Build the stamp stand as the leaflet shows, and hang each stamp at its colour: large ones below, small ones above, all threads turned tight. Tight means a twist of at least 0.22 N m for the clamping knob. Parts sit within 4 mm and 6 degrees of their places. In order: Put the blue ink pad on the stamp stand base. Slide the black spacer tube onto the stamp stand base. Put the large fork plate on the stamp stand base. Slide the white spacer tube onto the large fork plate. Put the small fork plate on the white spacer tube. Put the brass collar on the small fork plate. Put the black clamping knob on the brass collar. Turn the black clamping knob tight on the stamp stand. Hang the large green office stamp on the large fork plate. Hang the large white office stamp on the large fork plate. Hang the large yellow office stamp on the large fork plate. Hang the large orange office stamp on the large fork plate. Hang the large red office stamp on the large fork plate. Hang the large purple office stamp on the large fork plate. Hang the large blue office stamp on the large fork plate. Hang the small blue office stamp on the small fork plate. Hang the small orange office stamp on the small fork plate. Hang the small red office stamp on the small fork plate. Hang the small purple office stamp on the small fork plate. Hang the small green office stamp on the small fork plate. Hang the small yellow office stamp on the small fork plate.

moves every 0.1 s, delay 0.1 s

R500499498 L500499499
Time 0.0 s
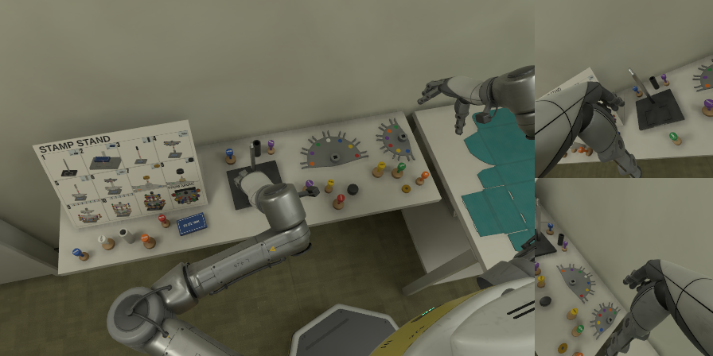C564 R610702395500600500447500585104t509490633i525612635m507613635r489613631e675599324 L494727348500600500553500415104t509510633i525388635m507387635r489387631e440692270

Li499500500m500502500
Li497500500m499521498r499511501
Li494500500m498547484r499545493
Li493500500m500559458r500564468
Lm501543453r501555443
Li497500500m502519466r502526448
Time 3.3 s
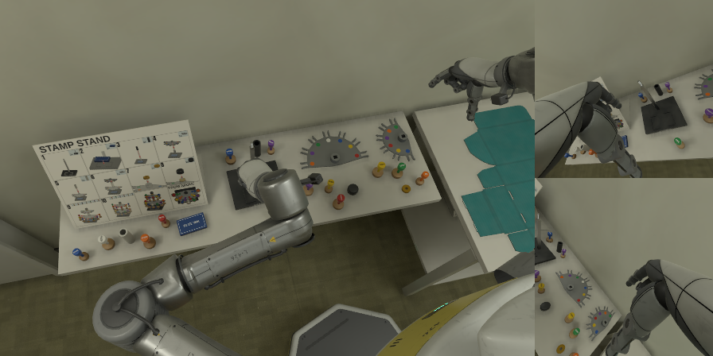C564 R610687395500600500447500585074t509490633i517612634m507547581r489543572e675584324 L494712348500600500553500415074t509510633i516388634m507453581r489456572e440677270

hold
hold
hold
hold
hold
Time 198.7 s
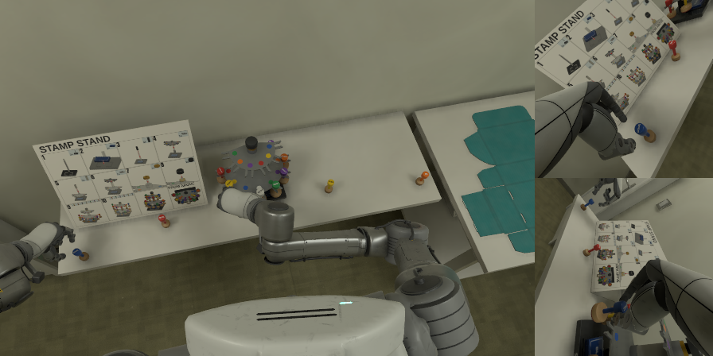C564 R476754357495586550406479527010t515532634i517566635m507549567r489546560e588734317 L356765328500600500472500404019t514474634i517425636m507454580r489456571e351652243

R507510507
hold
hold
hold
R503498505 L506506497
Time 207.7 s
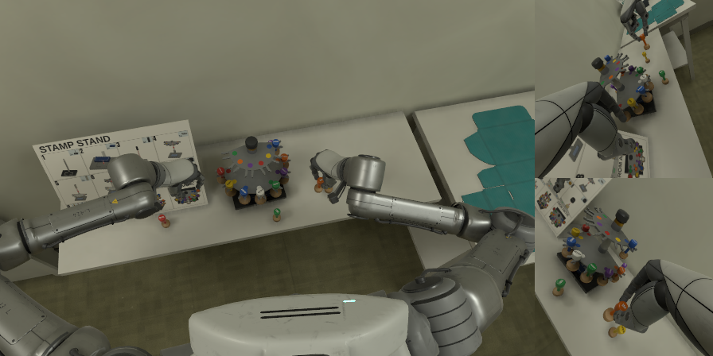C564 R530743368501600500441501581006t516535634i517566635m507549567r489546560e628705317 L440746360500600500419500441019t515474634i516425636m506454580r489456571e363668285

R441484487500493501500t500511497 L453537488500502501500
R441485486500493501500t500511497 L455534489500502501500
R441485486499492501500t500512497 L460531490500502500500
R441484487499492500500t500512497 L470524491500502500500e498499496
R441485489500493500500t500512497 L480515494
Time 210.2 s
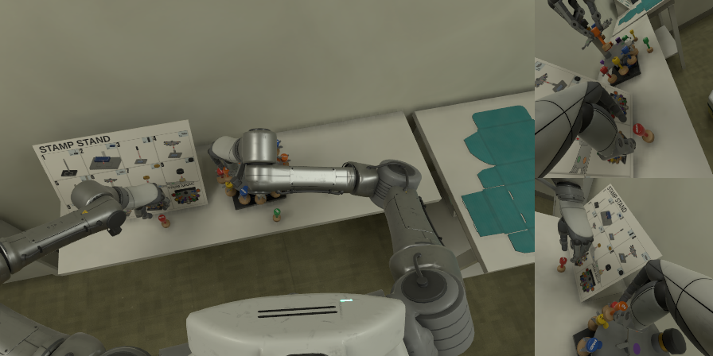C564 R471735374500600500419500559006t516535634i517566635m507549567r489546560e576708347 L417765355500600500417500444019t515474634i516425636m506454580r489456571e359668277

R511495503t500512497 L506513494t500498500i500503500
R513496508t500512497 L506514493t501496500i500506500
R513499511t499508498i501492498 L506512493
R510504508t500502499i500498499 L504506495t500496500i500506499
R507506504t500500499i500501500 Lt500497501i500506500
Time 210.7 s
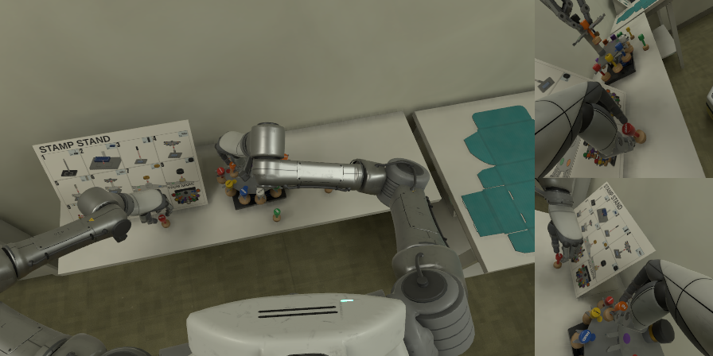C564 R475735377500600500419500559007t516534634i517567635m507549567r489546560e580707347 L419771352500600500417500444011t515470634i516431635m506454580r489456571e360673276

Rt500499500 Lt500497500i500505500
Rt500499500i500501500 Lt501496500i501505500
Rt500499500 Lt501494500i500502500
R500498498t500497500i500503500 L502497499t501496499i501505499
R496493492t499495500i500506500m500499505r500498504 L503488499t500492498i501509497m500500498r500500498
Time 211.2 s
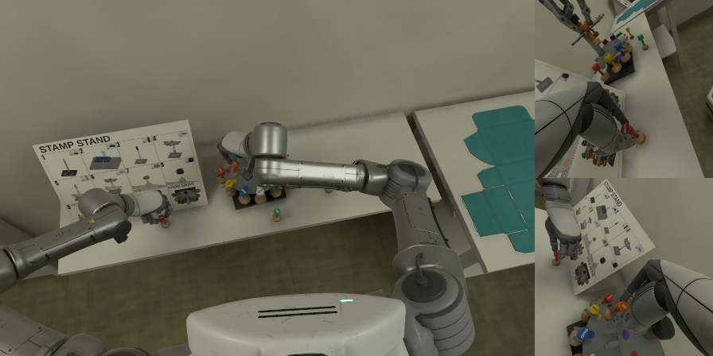C564 R476735378500600500419500559010t516533634i517569635m507549567r489546560e581707347 L419771352500600500417500444007t516467635i517433636m506453580r489456571e360673276

R493486489t500497500i500503500r500498505 L509478498t501489496i502515495m500500496r500500497
R494478493500498500500t499495500i499504500m500499504r500498507 L522470496t501488496r500500497
R499472504500495500500i500502500m500498505r500499506 L535466495t501487496m500500497r500500497
R509467522500492500500m500498505r500499505 L544464494t501487496m500500497r500500497
R518465537500490500500r500500504 L548463494t501487497m500500497r500500497
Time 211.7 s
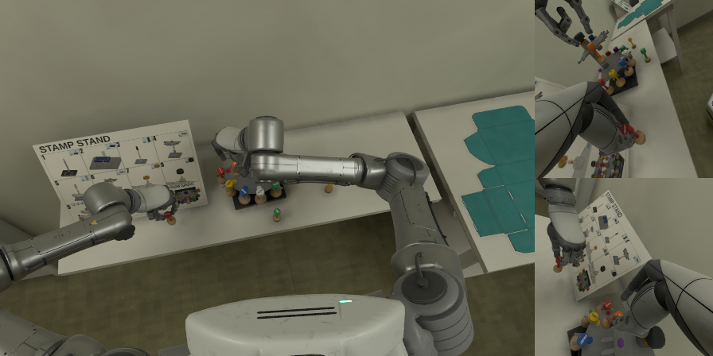C564 R474725379501600500416500554018t515527634i516575635m507546575r489543569e580700351 L431757351500600500417500444007t516467634i517436635m507453576r489456567e359670276

R523465545499489500500m500500502 L549463493t501487497m500500497r500500497
R525472546499488500500m500500502 L550462493t501487497m500500497r500499497
R527490545500487500500 L550463493t501487496m500500497r500499497e511498524
R527511542500487501500m500501502 L550465495t501487496m500500497r500499497e514498529
R525533533500489501500 L552468500t501487496m500500497r500499498
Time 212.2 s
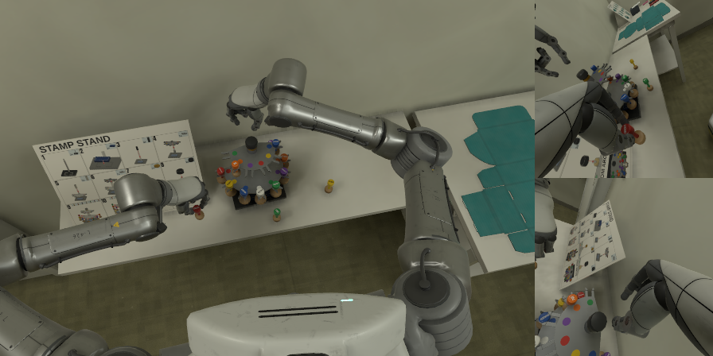C564 R486716402501600499406501534018t515526634i517576635m507546578r489544571e586687356 L455738348500600500417500444007t516467634i517436635m507453571r489455562e363670285

R522548523501491500500m500501502 L554474506t501487497m500500497
R519555516501493500500 L555482514t501487497m500499498r499498499
R517556514501493500500 L554490521t501487497m500499498
R517556514501493500500 L552498527t501487496
R516555514501493500500 L549504531t501487496
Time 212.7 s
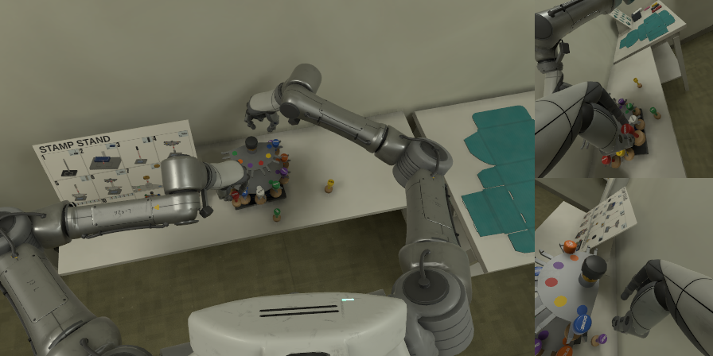C564 R496743412501600500402501520019t515526634i517576635m507546580r489544571e587695352 L483730356500600499417499444007t516467634i517436635m507452568r488453560e381675307

R515552512500494500500 L546507531t501487496
R514545510500494500500 L540507528t501487496
R510534507501496500500 L530505521t501487496
R506521504501497500500 L518503513t501487496
R502508501 L507501505t501487497
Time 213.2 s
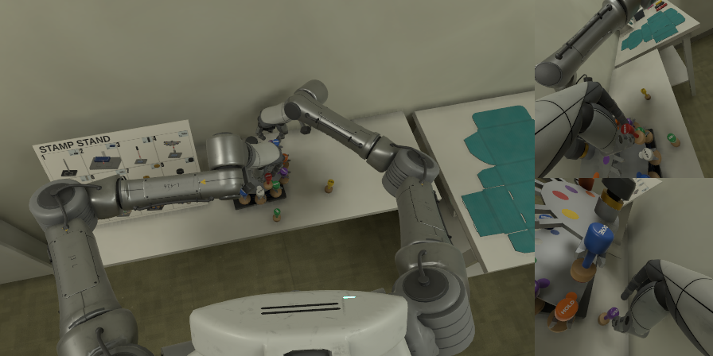C564 R502765417500600499401500511019t515526634i517576635m507546580r489544571e582701350 L501734369499600499417499444007t516467634i517436635m507452567r488453560e399679320

Lt501487497
Lt501487497
Lt501487496
Lt501487496
Lt501487496
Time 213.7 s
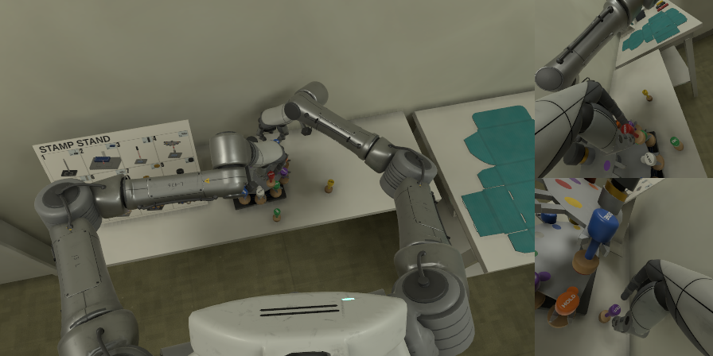C564 R502765418500600500401500511019t515526634i517576635m507546580r489544571e582701350 L501734370500600500417500444007t516467634i517436635m507452567r488453560e399679320

R499498498 Lt501487496
R498498498 L498499498t501487496
Lt501487497
Lt501487497
Lt501487497
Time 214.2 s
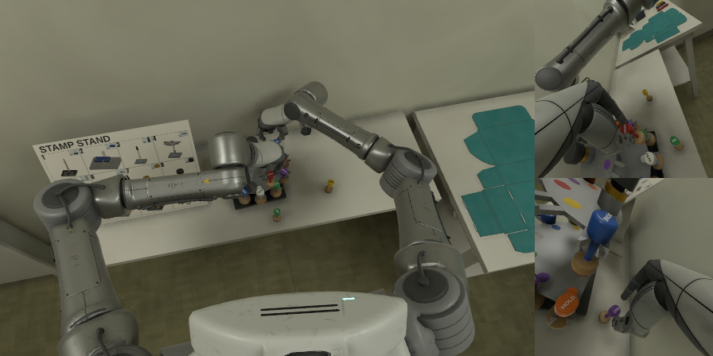C564 R502765418500600500401500511019t515526634i517576635m507546580r489544571e581701350 L501734370500600500417500444007t516467634i517436635m507452567r488453560e399679320

R500499498 Lt501487496
R499503498 L498499503t501487496
R499510498 L495498509t501487496e501492503
R499514498t501504500i500496500 L493498514t501487496
R499514498501500500500i500495500 L491499515t501488497i502511497
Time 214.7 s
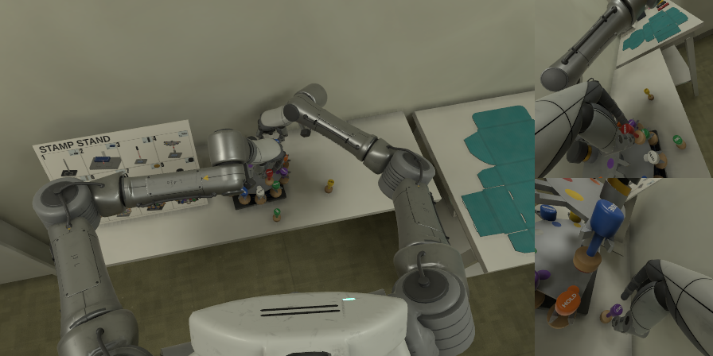C564 R501769417500600500401500511016t515528634i517574636m507546580r489544571e580703350 L499734374500600500417500444007t516467634i517436635m507452567r488453560e399677321

R499509499t501504500 L492502512t501495499i501505499
Rt501504500i500495500 L494504508t500501500i500500499
R500499498i500495500 L498504503i500500499
Rt501503500i500495500 L499502500t500501500i500499500
Rt500503500i500494500
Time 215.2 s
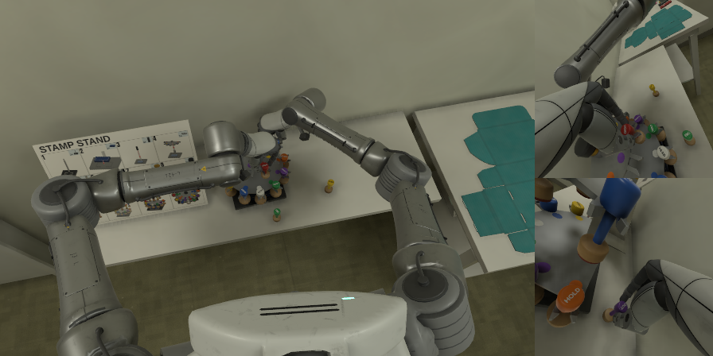C564 R501771417500600500401500511008t516532634i517568636m507546580r489544571e579704349 L497735377500600500417500444010t515469634i517434635m507452567r488453560e399677321

Rt500503500i500494500 Lt500502500i500498500
R498491499t500503499i500496498 L497493502t499505500i499494500m500500502r500501502
R497481498t500508498i501492497m500500497r500500497 L494485506t500499500i499499500r500502505
R490473496500498500500t501512496i502489495 L499481495502500501500t500501500i499497500m500501507r500501506
R482470493500496500500t501512497i502490497m500500496r500500497 L509484475505500504500t500504500i500496500m500501504r501501506
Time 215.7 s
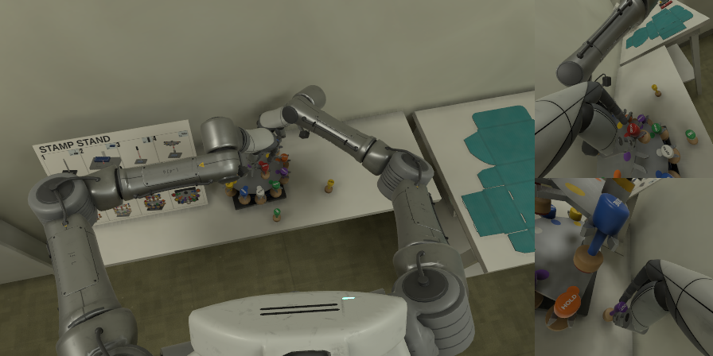C564 R500765417500600500400500510007t516533634i517565635m507547578r489544569e581702350 L496731378499600501417500444013t515470634i516430636m507452570r488455565e398674321

R472465490500494500500t501513497i502489497m500500497r500500497e485484512 L517502461508500505500t499504500m500501508r501501505
R466462488500494500500t501512497m500500497r500500497e482482513 L518525458509500506500i500496500r501502504
R462458488500493500500t501512497m500500497r500500497 L516545462507500505500m500500506r500501503
R459456487499492500500t501511497m500500497r500501497 L513554470506500504500m500500502
R459455487499492500500t501511497m500500497r500501497 L510556477506501503500m500500502
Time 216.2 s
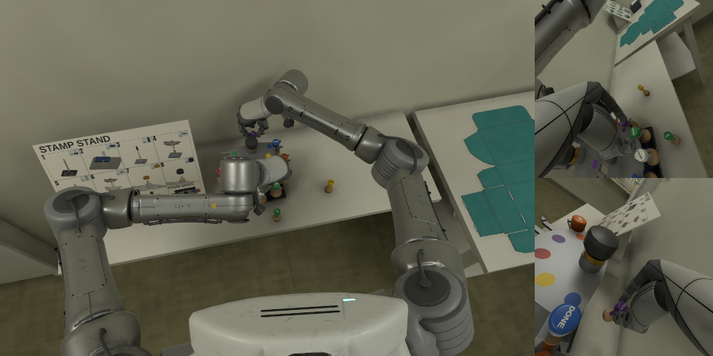C564 R483746412500600500400500498006t516534634i517565636m507547574r489544565e573694356 L504744361491599513417500444019t514474634i516424636m507453579r489456571e402690317

R461457487500493500500t501511497m500500497r500501497 L508555481506501503500e512543483
R466461489500493500500t501511497m500500497r500501497 L505546486504500503500
R470466489500494500500t501511497m500500497 L503533492503500502500
R475471488500492500500t501511497m500501497r500501498 L501517497
R478474485500489500500t501511497r500501499 L500507499
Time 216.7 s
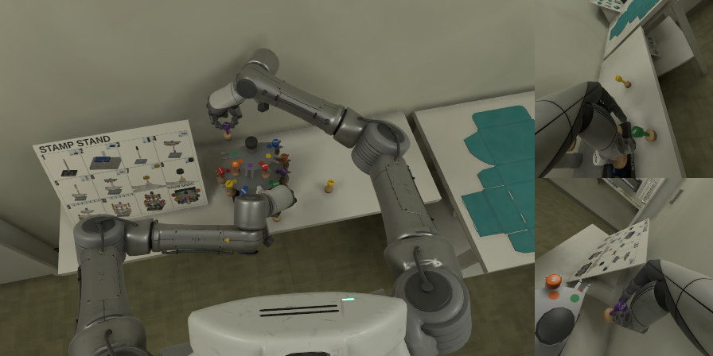C564 R466728406500600501401500485006t516534634i517565636m507547569r489546561e560684360 L506765356487597520417500444019t514474634i516424636m507454579r489456571e407706311

R484480481499485500500t501511497m500501499
R489486478499482500500t501511497 L500499499
R494491477500481500500t501511497
R496492477500480500500t501511497
R497494476500480500500t501511497
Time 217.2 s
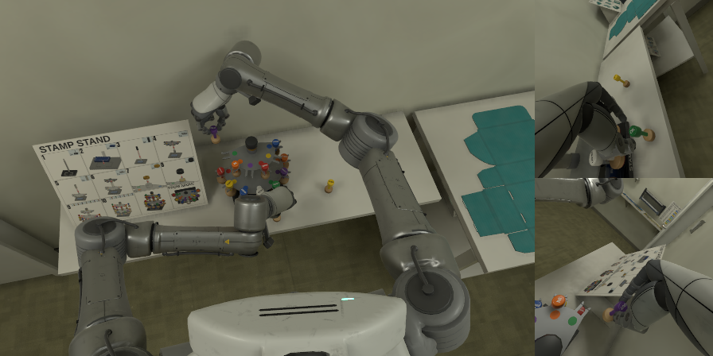C564 R460721395500600501412500453007t516534634i517565636m507548568r489546560e554680361 L506765356487597520417500444019t514474634i516424636m507454579r489456571e407706311

R497494476499480500500t501511497
R499494475499481500500t501511497
R501493474499481500500t501511497
R504494473500480500500t501511497
R505494472500480499500t501511497e494494501
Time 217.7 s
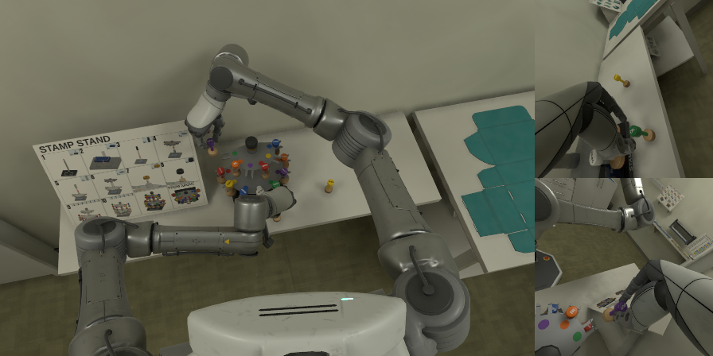C564 R460718384500600501431500428007t516534634i517565636m507548568r489546560e550679361 L506765356487597520417500444019t514474634i516424636m507454579r489456571e407706311

R507495471500480499500
R508496471499481499500
R514505473499484500500
R520514476499489500500
R526522481
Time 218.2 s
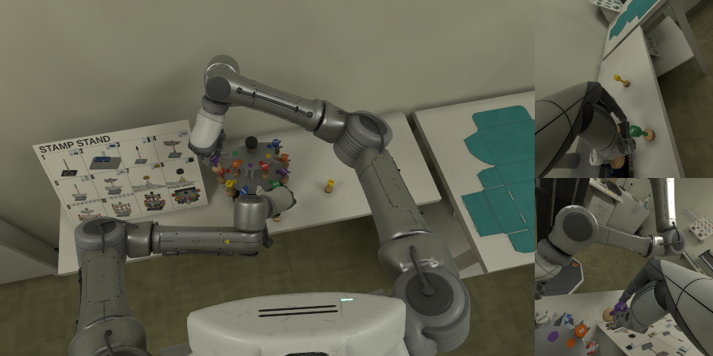C564 R466720370500600501455501411007t516534634i517565636m507548568r489546560e554681361 L506765356487597520417500444019t514474634i516424636m507454579r489456571e407706311

R529525485
R531525490
R533522494
R530518497
R524514498
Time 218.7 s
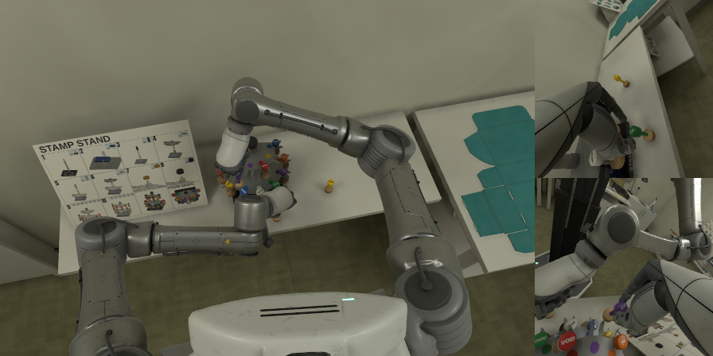C564 R483732366499600500456500410007t516534634i517565636m507548568r489546560e569690358 L506765356487597520417500444019t514474634i516424636m507454579r489456571e407706311

R515508499
R506503499
hold
R499499499500499499500
hold
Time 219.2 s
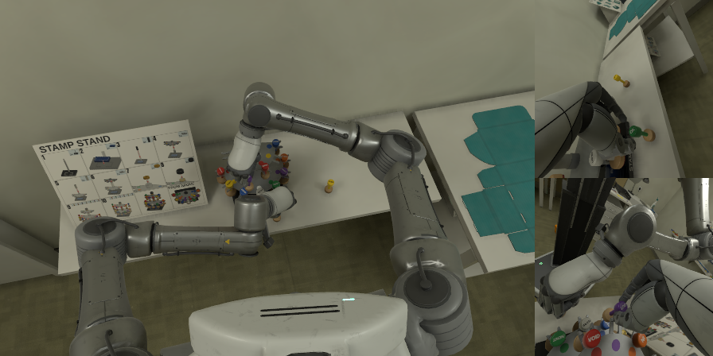C564 R485734366500600500456500410007t516534634i517565636m507548568r489546560e572691357 L506765356487597520417500444019t514474634i516424636m507454579r489456571e407706311

hold
R501499505 L500506499
R502499511 L500512499t501497500i500503500
R502499515 L500515499t501494500i500506500
R502500515t501509497i501491497 L500513499i500506500
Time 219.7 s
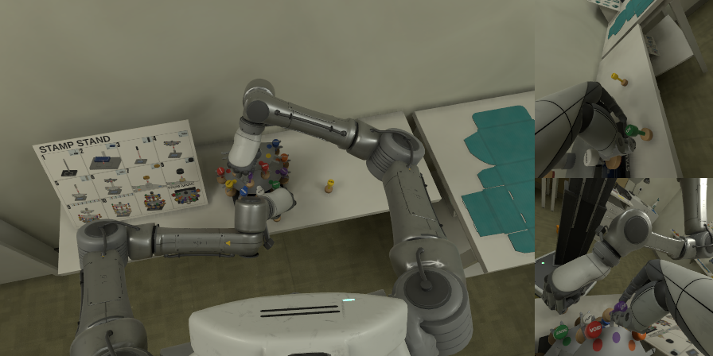C564 R486734371500600500456500410007t516534634i517565636m507548568r489546560e571690357 L506770356487597520417500444014t515471634i516428636m507453579r489456571e407708309

R502503512t500503499i500497499 L500508499t501495500i500507500
R501505507t500499500i500501500 Lt501496500i501507500
R501503502 Lt501496500i501507500
Rt500499500i500501500 Lt500498500
Rt500499500i500501500 Lt500495499i500506498
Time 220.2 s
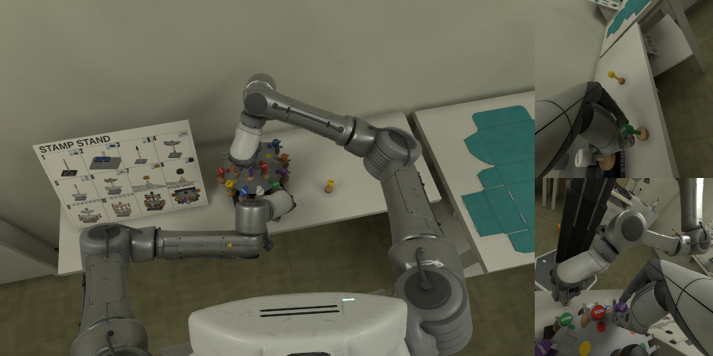C564 R486735374500600500456500410009t516532634i517567636m507548568r489546560e570690358 L506771356487597520417500444008t516467635i517434637m507453580r489456571e408710308

R500499499t500497500i500503500 L499498500t501491497i501510496m500500497r500500497
R500490499t499494500i500508500m500500502r500499503 L497489499500499500500t502487495i502512495
R500479499t500499500i500505500m500501504r500498505 L492479497t501487496m500500496r500500497
R502470499501502500500t499497500i499504500m500500506r500499506 L476473492501497500500t501486496i502512496m500500497r500500497e476483498
R508470499501505501500t499498500i499502500m500500506r500499506e512485504 L459472486500495500500t501487497m500500497r500500497
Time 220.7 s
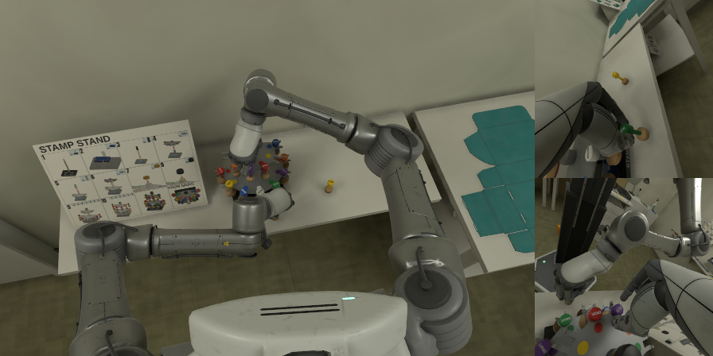C564 R487728374500600500455501410016t515529634i517573636m507549572r489545565e571687359 L502765355487597520418501443006t516466634i517435635m507453576r489456567e403706308

R525481502502513502500r500499506 L447472484500493501500t501487497m500500497r500500497
R542495506503522503500 L445471484500492501500t501487497m500500497r500499497
R556507507503528504500m499500502r500499503 L446468489500492501500
R560512507504530505500m499500502 L450464497499492501500t501487496i502513496m500500497r500499497
R559518506505530505500m500500502 L461460514499492501500e473459496
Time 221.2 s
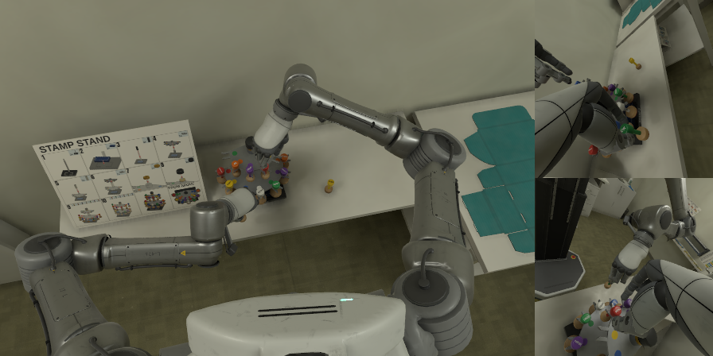C564 R507726377496600507425502433020t515526634i516575636m507548577r489543571e600688350 L475749349484597519426501433006t516466634i517435635m507453572r489455563e380694297

R556525505505530504500m500500502 L473458531500492500500t501487496m500500497r500499498e488458510
R552533504505529503500m500500502 L483461546500492500500t501488497m500499498
R549540502505527503500 L489468554500492501500
R544546501505525502500m500500502 L491481558500492501500
R539550499505524501500 L490493555500493500500t501487496m500499499r500499499
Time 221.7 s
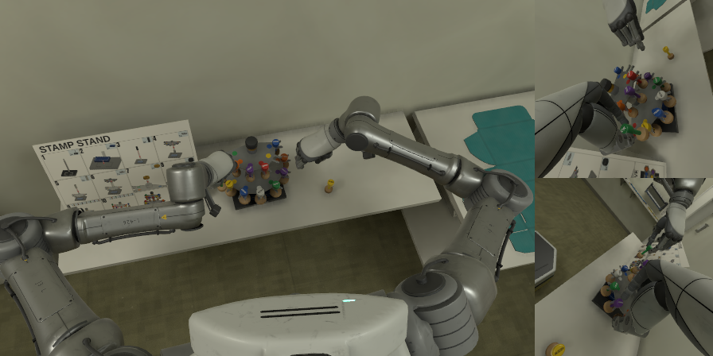C564 R533744380497598517403500478020t514526634i516575636m507548579r489543571e628694327 L466733372481597515436500423007t516466634i517435636m507452569r489454561e380678305

R535549498505522501500m500499501 L490501542500494500500
R532545498505520500500 L491504528501496500500
R525535498504516500500 L495503513
R516525498503511500500
R507513498
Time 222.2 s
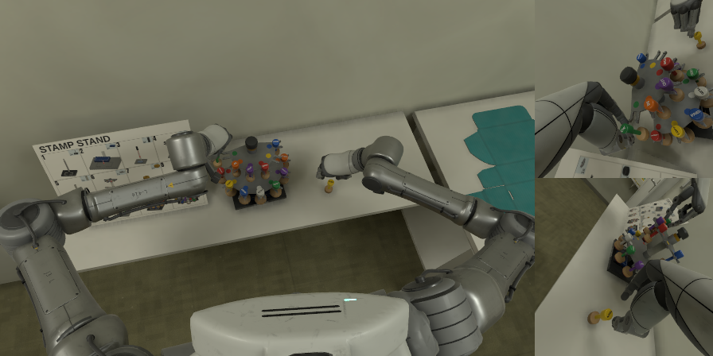C564 R549765380502597523401499510019t514526634i516575636m507547580r489543571e635703309 L462733385480597514441500419007t516466634i517435636m507451568r489453560e383677309

R501504499502502499500
hold
R499499499
R499500499500500500500 L501499499e501497502
R498506499 L506499500
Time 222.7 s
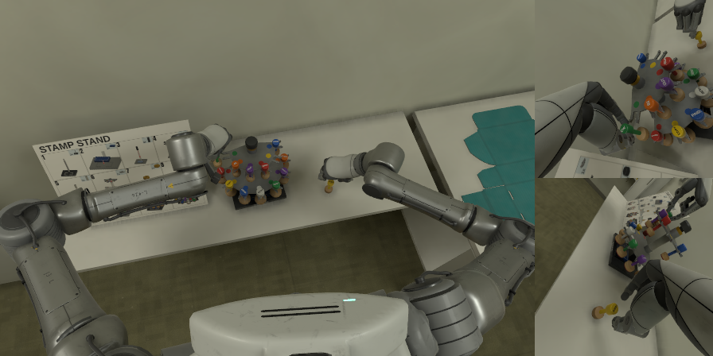C564 R549765380503597524401500511019t514526634i516575636m507547580r489543571e635704307 L463734386480597514441500419007t516466634i517435636m507451568r489453560e384677309

R497512499t500502500i500497500 L511499503
R498514499500499500500t501505500i500494500 L516500504
R499512500i500494500 L517500503t501491497i501510497
R499507499t501505500i500494500 L513502501t500497499i500503499
Rt501504500i501494500 L508505499t500501500i500499500
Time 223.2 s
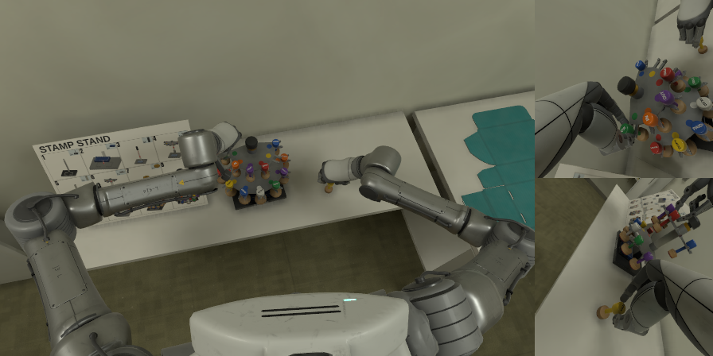C564 R548771381502597524401500510011t515531634i516569636m507547580r489543571e633707307 L470734388480597514441500419008t516466634i517434636m507451568r489453560e389678313

Rt501504500i501494500
Rt501504500i501493500 Lt500501500i500499500
R500499499t500502499i500496498 L499500499t500501500
R500498500t501507498i501492497m500500498r500500498 L498499500t500503500i500497500
R499489500t501512496i502488495m500500496r500500497 L492497505t499505500i500493500m500501503r500501503
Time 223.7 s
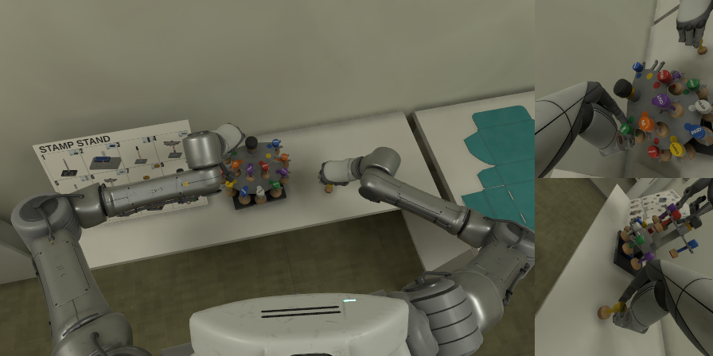C564 R548771381502597524401500510008t515532634i517565635m507547580r489543571e633707307 L471735387480597514441500419011t515469634i517432636m507451568r489453560e390680314

R495478499t501513496r500500497 L483494510i499492500m500501504r500503506
R484466497t501513496m500500497r500500497 L473491509499499498500t500502500i500496500m500501508r500503507
R473459496t501512497m500500497r500500497 L466490502497498495500i500499500m499501508r500502507
R465453496t501512497m500500497r500500497 L464492482495496492500i500501500m500502505r500501505e470488476
R461451495t501512497m500500497r500500497 L469495462494496490500m500501504r500500504
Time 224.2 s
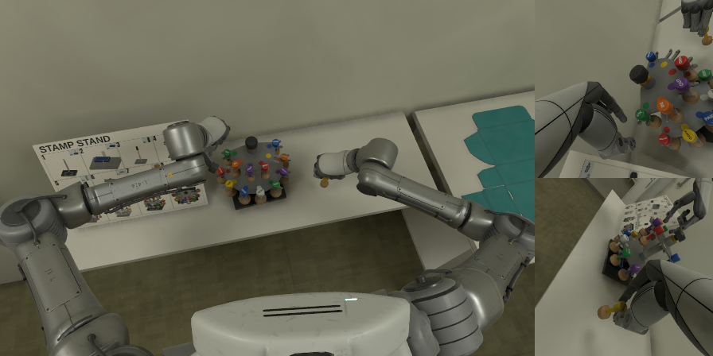C564 R539755380502597524401500510007t516533634i517564635m507547574r489543566e632704313 L458732388486598510443500418017t515472634i517425636m507453577r489457569e381675307

R460450495t501512497m500500497r500501497 L480499449494496490500m500500502
R460453496 L490502448494496491500
R457462501499500500500t501512497m500500497r500501497 L496502458495497493500m500499502
R456474505 L498502472496498495500m500499501
R463488508t501512497m500501497r500501498 L499502485
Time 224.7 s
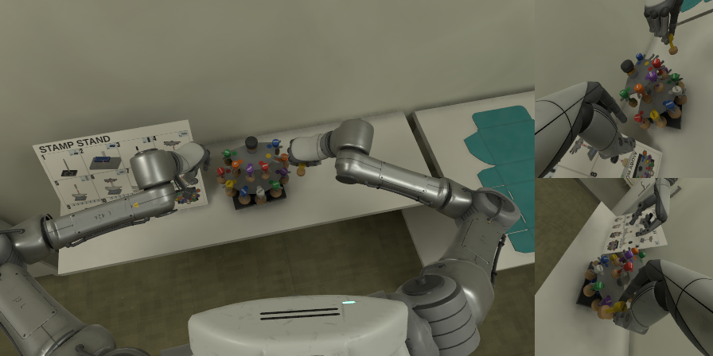C564 R518734380503597524401500510007t516533634i517564635m507547570r489544562e618703329 L452732367499600502448501414017t515472634i516426636m507453580r489456571e368676291

R474497507
R488500503 L501499498499500500500
R496499499t501512497m500501499r500502499
R501499498
hold
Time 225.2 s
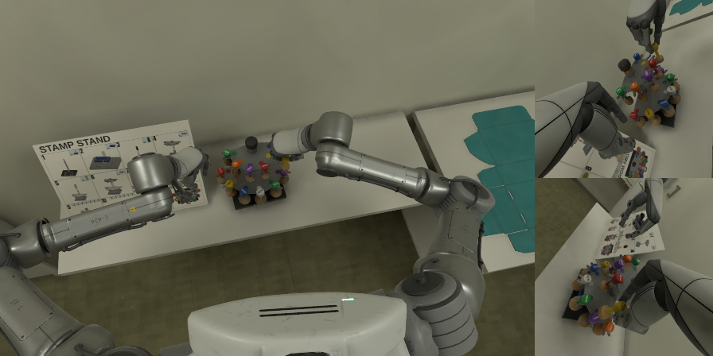C564 R511734381503597524401500510007t516533634i517564635m507549568r489547560e612705334 L453733366500600500449500414017t515472634i516426636m507453580r489456571e368676291

hold
hold
R500500500
hold
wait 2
R495498501
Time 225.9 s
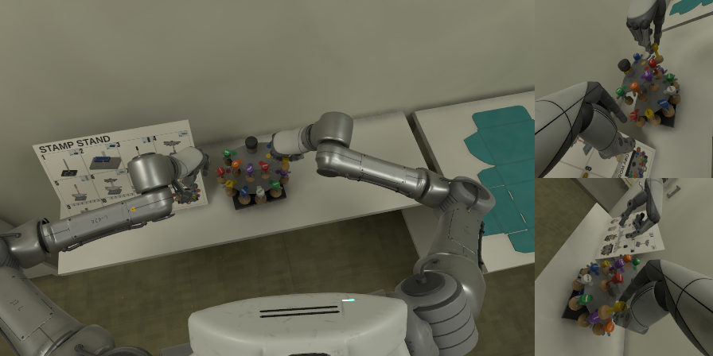C564 R511734382503597524401500510007t516533634i517564635m507549568r489547560e612705333 L453733366500600500449500414017t515472634i516426636m507453580r489456571e368676291

R489498503
R485498506
R484499506t501510498i501492498
R489502504t500503499i500497499
R493505502t500499500i500501500
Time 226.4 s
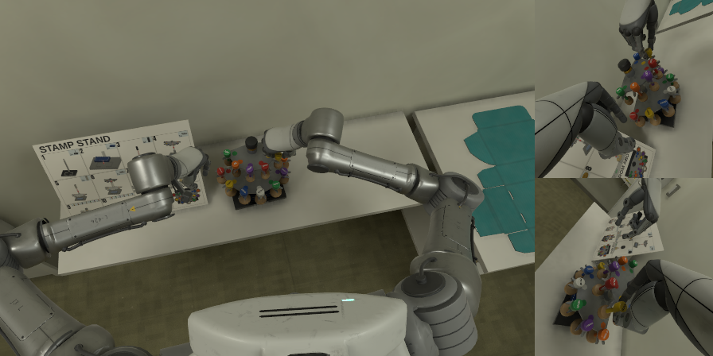C564 R505734385503597523401500510008t516533634i517565636m507549568r489547560e606706337 L452733366500600500449500414017t515472634i516426636m507453580r489456571e368676291

hold
Rt500499500i500501500
Rt500499500
R500500499t500497500i500503500 L500499497t500502500i500499500
Rt499495500i499507500m500499503r500498503 L498498491t499505500i500496500
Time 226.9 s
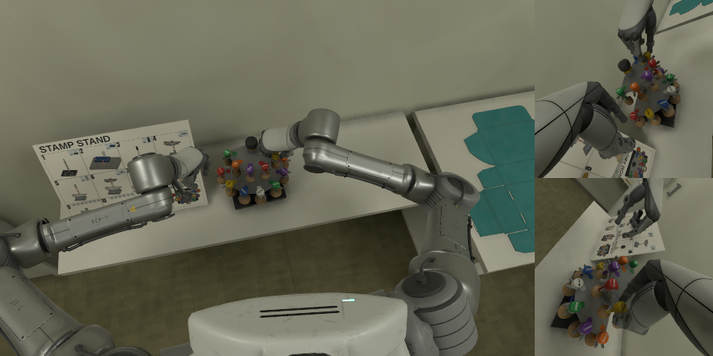C564 R504735385503597524401500510011t515531634i517567636m507549568r489547560e605706337 L453733365500600500449500414017t515472634i516426636m507453580r489456571e368676291

Rm500499505r500499505 L495496483t499508500i500492500
Rt500498500i499507500m500498508r500499506 L492493472t499508500i500492500
Rm500499504r500499506 L489491464t499506500
Rt500501500i499503500m500500502r500499505 L488490461
Rm500500502r500498505 L488491463e485487473
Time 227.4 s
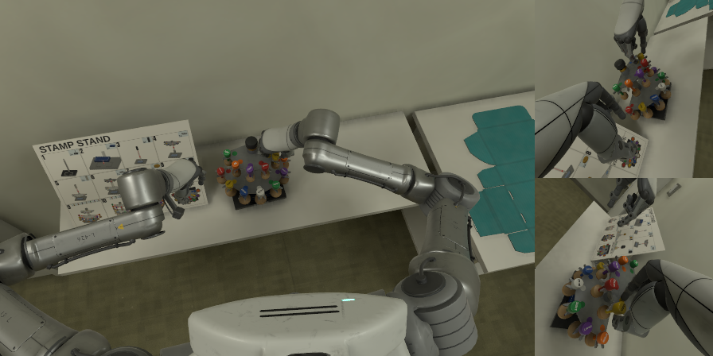C564 R504736385503597524401500510018t515527634i516575635m507547574r489545568e605707337 L448730352500600501449501414031t513482634i516417636m507453580r489456571e361673280

Ri500499500 L491493471e489489479
L495496480e492490486
Rm500500502 L498498490e497494495
Rm500500502 L500499496e499498499
Rm499500502
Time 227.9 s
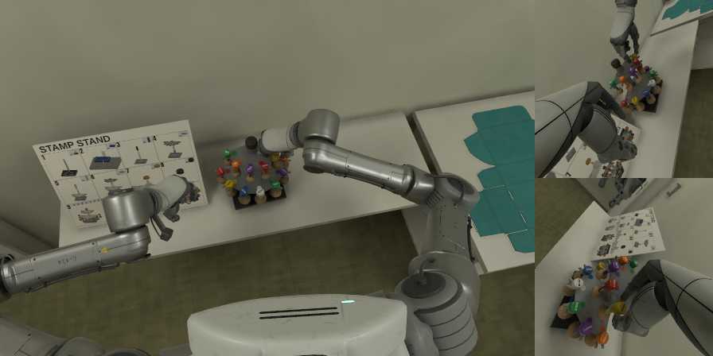C564 R504736385503597524401500510017t515527634i516575635m507547577r489543571e605707337 L445728343500600500449500414031t513482634i516417636m507453580r489456571e358669273

Ri500499500m499500502
Rm500500502
hold
L501499499
Rm500501501
Ri500499500
L501499499
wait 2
R501490499
R501480499
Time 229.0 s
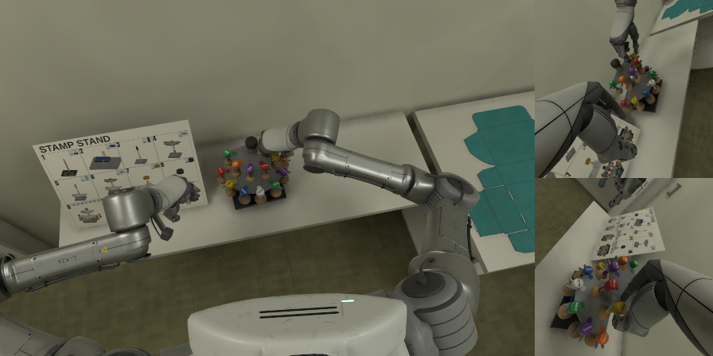C564 R504735385503597524401500510017t515527634i516574635m507547580r489543571e605706337 L445728343500600500449500414031t513482634i516417636m507453580r489456571e358670273

R501471499
R504471497t500499500i500502500e501489507
R517479492499500500500t499495500i500505500
R532491487498500500500t499492500i500508500
R545500482497500501500t499491500i500508500
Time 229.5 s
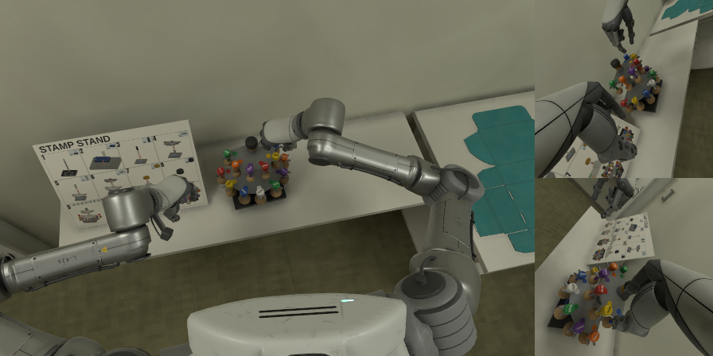C564 R510724382503597523401500510023t514523634i516578635m507547580r489543571e611700337 L445728343500600500448500414031t513482634i516417636m507453580r489456571e358669273

R552504479496500501500
R555506478496500500500
R554506479496500500500t500499500
R551506480496500500500
R546505481497500500500
